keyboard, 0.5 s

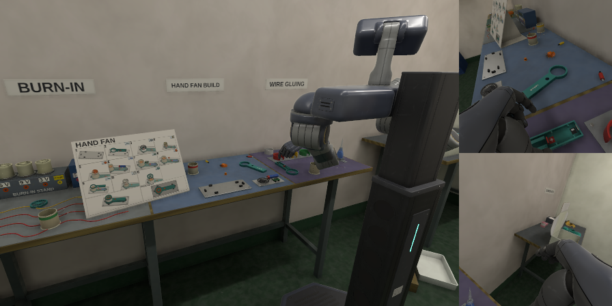R 784 200 1274, -7 85 52, 73 -31 61, 96, tips 15 -12 123, 21 106 124, 4 106 125, -13 107 122, -28 104 102. L 324 457 1283, -16 91 39, 92 0 38, 41, tips 15 -8 124, 16 -85 125, 6 -44 74, -10 -40 66, -21 -39 60. Base. Camera 533, 0 32 95, 100 -1 0

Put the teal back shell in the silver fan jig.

L> f17
